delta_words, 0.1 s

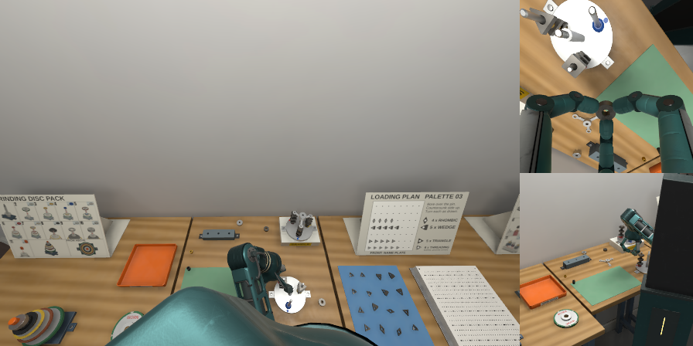R 20 762 212, -1 100 0, -97 -1 -24, 21, tips 0 -20 136, 16 9 136, -16 9 136. Base. Head 50 46. Camera 1729, 0 72 69, 100 0 0

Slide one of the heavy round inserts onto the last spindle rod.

R right 42 up 9 near 34 tipaway 0 close 15t500504498i493496496m507496496 E500500
